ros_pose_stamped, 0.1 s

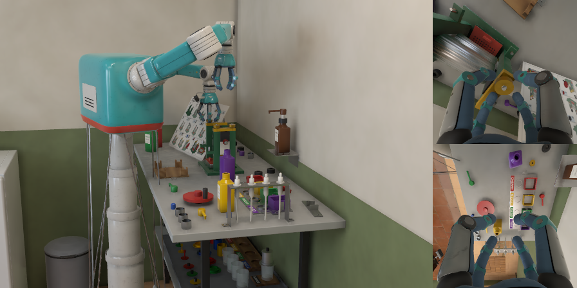R 306 -351 418, -1 0 -100, 48 -88 0, 41, tips 0 -27 124, 27 0 123, 0 27 123, -27 0 123. L 450 50 220, 0 1 -100, -91 42 0, 40, tips 0 27 123, 27 0 123, 0 -27 123, -27 0 123. Base. Camera -753 -2230 646, 47 86 -21, 88 -48 0
right_pose: {position: {x: 0.3057, y: -0.3509, z: 0.4179}, orientation: {x: 0.969, y: 0.249, z: -0.004, w: 0.001}}
right_gripper: {position: 0.0406}
right_thumb: {thumb_x: 0.0000, thumb_y: -0.0272, thumb_z: 0.1237}
right_index: {index_x: 0.0269, index_y: 0.0000, index_z: 0.1231}
right_middle: {middle_x: 0.0000, middle_y: 0.0268, middle_z: 0.1235}
right_ring: {ring_x: -0.0269, ring_y: 0.0000, ring_z: 0.1235}
left_pose: {position: {x: 0.4499, y: 0.0504, z: 0.2202}, orientation: {x: -0.540, y: 0.842, z: 0.004, w: 0.001}}
left_gripper: {position: 0.0402}
left_thumb: {thumb_x: 0.0000, thumb_y: 0.0268, thumb_z: 0.1226}
left_index: {index_x: 0.0269, index_y: 0.0000, index_z: 0.1231}
left_middle: {middle_x: 0.0000, middle_y: -0.0267, middle_z: 0.1230}
left_ring: {ring_x: -0.0265, ring_y: 0.0000, ring_z: 0.1228}
base: {forward: 0.0000, left: 0.0000, turn_left: 0.000}

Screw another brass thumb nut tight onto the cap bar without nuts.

right_pose: {position: {x: 0.3058, y: -0.3509, z: 0.4179}, orientation: {x: 0.969, y: 0.249, z: -0.004, w: 0.001}}
right_gripper: {position: 0.0407}
right_thumb: {thumb_x: 0.0000, thumb_y: -0.0277, thumb_z: 0.1236}
right_index: {index_x: 0.0263, index_y: 0.0000, index_z: 0.1238}
right_middle: {middle_x: 0.0000, middle_y: 0.0273, middle_z: 0.1234}
right_ring: {ring_x: -0.0275, ring_y: 0.0000, ring_z: 0.1234}
left_pose: {position: {x: 0.4502, y: 0.0494, z: 0.2202}, orientation: {x: -0.728, y: 0.686, z: 0.002, w: 0.006}}
left_gripper: {position: 0.0407}
left_thumb: {thumb_x: 0.0000, thumb_y: 0.0271, thumb_z: 0.1226}
left_index: {index_x: 0.0272, index_y: 0.0000, index_z: 0.1231}
left_ring: {ring_x: -0.0269, ring_y: 0.0000, ring_z: 0.1233}
base: {forward: -0.0001, left: 0.0000, turn_left: 0.000}
